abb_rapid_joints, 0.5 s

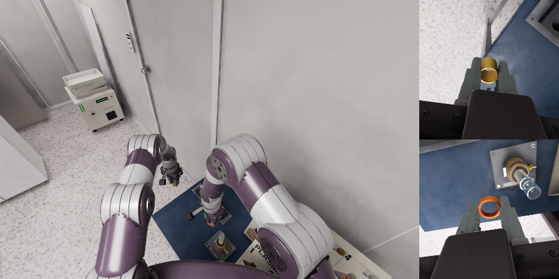R joints -37 42 19 107 -1 13 83, 350 34 184, 0 -1 -100, -70 -71 1, 30. L joints 5 66 11 70 0 31 -26, 550 241 124, 1 -1 -100, -35 -94 0, 23. Torso joints 927. Base. Camera 36 21 957, 71 5 -70, 8 -100 1
T_ROB_R: MoveAbsJ [-37.4,41.7,18.9,106.6,-0.6,12.6,82.5], vmax, fine, tool0;
T_ROB_R: g_MoveTo 30.4;
T_ROB_L: MoveAbsJ [5.3,66.3,11.4,70.2,-0.1,31.2,-25.8], vmax, fine, tool0;
T_ROB_L: g_MoveTo 23.2;
Set_torso [927.5];
Set_base [0.0,0.0,0.0];

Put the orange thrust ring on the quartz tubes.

T_ROB_R: MoveAbsJ [-37.7,42.9,18.2,105.0,-0.8,14.1,82.9], vmax, fine, tool0;
T_ROB_R: g_MoveTo 20.4;
T_ROB_L: MoveAbsJ [5.9,67.9,10.7,68.4,0.2,32.5,-26.7], vmax, fine, tool0;
T_ROB_L: g_MoveTo 0.1;
Set_base [-40.9,-46.4,0.1];
